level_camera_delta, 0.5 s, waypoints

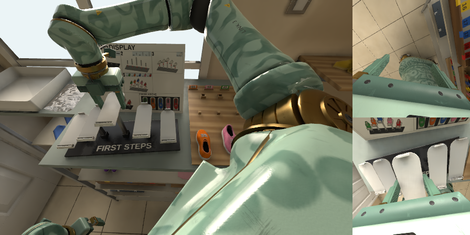R -209 300 313, -1 100 1, 100 1 6, 57. L -321 637 -23, 0 100 0, 65 0 76, 110. Base. Head -50 49. Camera 1297, 0 76 65, 100 0 0

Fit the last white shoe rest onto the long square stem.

R500508501500500499490 L500500500 B500500500
